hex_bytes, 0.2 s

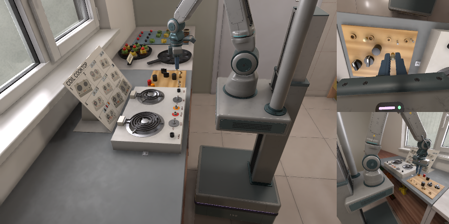R 24 548 1146, -1 100 1, 6 1 -100, 11. Base. Camera 668, -3 60 80, 100 4 0

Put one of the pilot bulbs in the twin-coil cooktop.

7B8AC07C77FD81A880EBB800800800
